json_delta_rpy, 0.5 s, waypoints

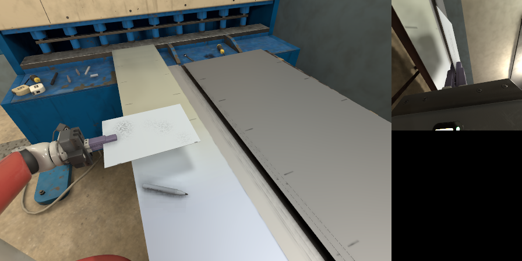R 270 299 90, 100 0 0, 0 0 100, 1. Camera 354 -191 506, 24 70 -67, 94 -35 -2

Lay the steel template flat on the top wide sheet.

{"arm": {"position": {"x": 180.3, "y": -52.2, "z": 10.7}, "rotation": {"roll": 0.2, "pitch": 5.1, "yaw": -2.6}, "grip": 0.00}}
